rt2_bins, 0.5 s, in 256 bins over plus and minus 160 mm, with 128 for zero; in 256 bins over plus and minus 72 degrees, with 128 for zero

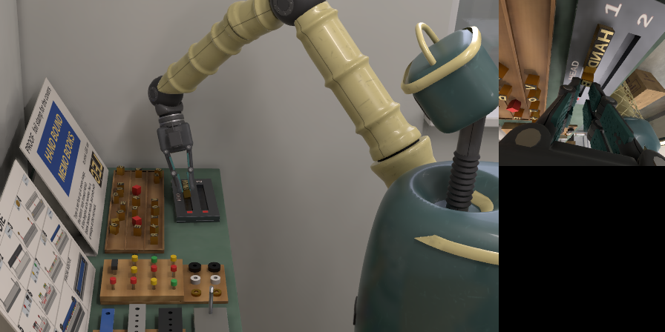R 648 -445 60, -33 38 -86, -92 -32 21, 16. Base. Camera 214 1326 997, 14 -89 -43, -98 -18 5

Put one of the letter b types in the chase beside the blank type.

0 129 129 124 129 125 128 255 128 128 128
